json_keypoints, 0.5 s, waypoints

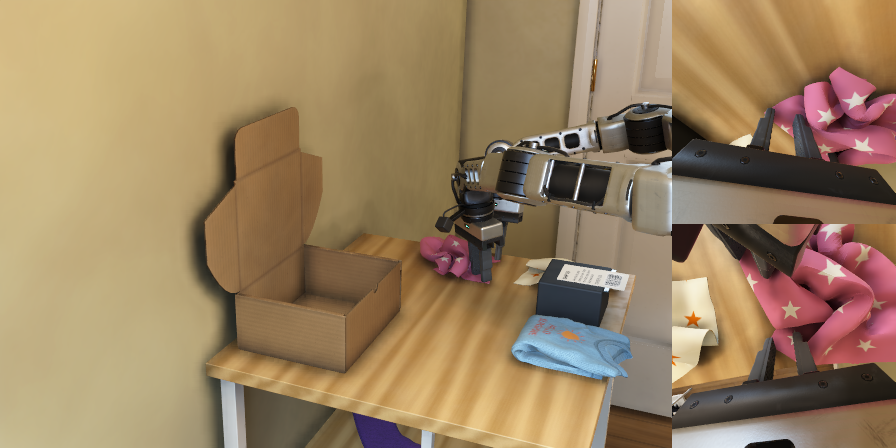R 579 -147 15, -6 20 -98, 95 31 0, 25. L 536 -50 15, -7 -12 -99, 89 -45 0, 27. Base. Camera -257 1237 652, 64 -69 -34, -74 -68 0
{"right": {"points": [586.1, -171.5, 132.6, 557.1, -154.4, 15.3, 600.2, -140.4, 15.4]}, "left": {"points": [543.9, -35.1, 133.7, 556.9, -60.4, 14.8, 515.2, -39.2, 14.9]}, "base": [0.0, 0.0, 0.000]}

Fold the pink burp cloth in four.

{"right": {"points": [584.3, -172.8, 130.6, 561.8, -153.4, 13.3, 591.7, -143.8, 13.3]}, "left": {"points": [542.9, -33.9, 131.6, 549.0, -55.7, 12.7, 520.5, -41.2, 12.9]}}
